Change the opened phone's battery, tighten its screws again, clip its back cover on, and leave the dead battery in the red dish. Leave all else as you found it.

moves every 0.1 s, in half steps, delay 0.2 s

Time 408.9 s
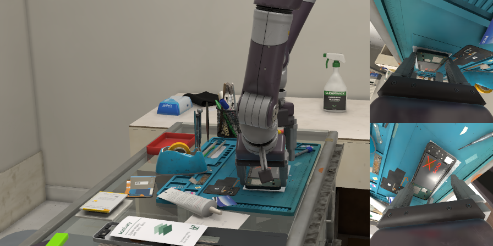C515 R542611576500600496574502567094e583499595 L538615559512582556402501521074e551501528

R487504511510418501500
R489504509508430499500
R493510505504452498500
R498516504502476500500
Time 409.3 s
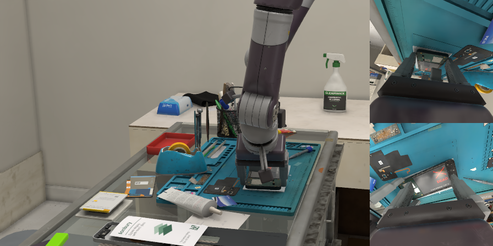C515 R539611577501600502531497595094e581502594 L538615559513582556402501521074e551501528

R502512502
R502504502500498502500
hold
R504498502500500500500
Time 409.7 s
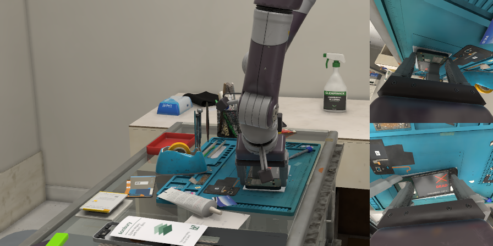C515 R539614577501600503520496598094e580504594 L538615559513582556402501521074e551501528

hold
R502498500
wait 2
R504500500
R504504500
R502504500
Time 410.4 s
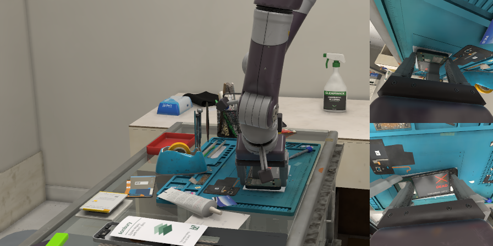C515 R539614577501600503520496598094e580504594 L538615559513582556402501521074e551501528

R502504500
hold
R504502502
hold
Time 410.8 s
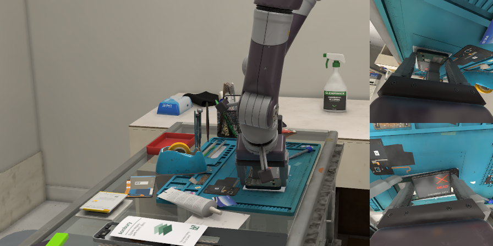C515 R539615577501600503520496598094e580505593 L538615559513582556402501521074e551501528

hold
R504502502
R504504504
R503504508
R505502511
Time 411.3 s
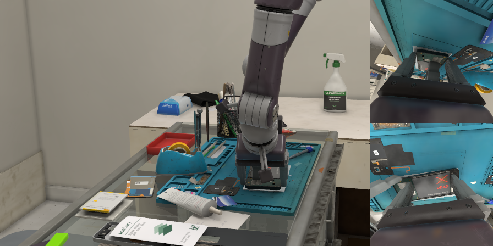C515 R539615577501600503520497598094e580505594 L538615559512582556402501521074e551501528

R505502511
R505502511
R505502511
R507502511
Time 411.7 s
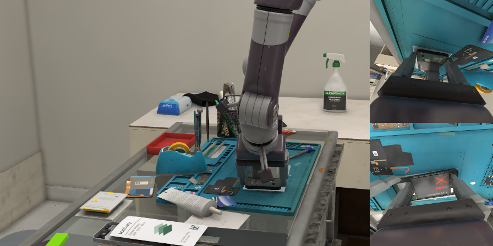C515 R539615578501600502520498598094e580505594 L538615559512582556402501521074e551501528

R507502511
R507502511
R505502511
R505502511
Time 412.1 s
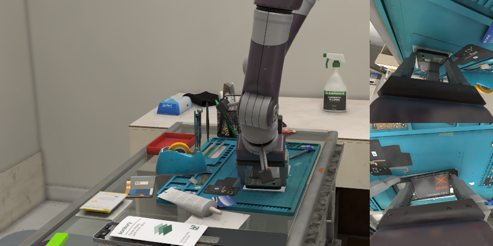C515 R539616579500600502520498598094e580505595 L538615560513581557402501521074e551501528

hold
R505502511
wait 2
R507504511
R507506513506500499500
R507508513
R506510515508500499500
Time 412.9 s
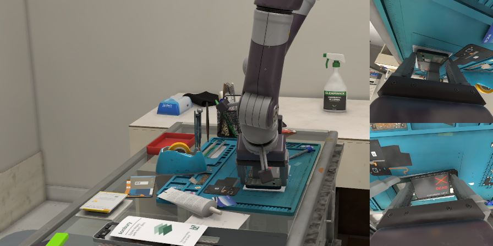C515 R539616579500600502520498598094e580505595 L538615560513581557402501521074e551501528

R506514515
R508516517510500497500
R508518517
R508520517512502497500
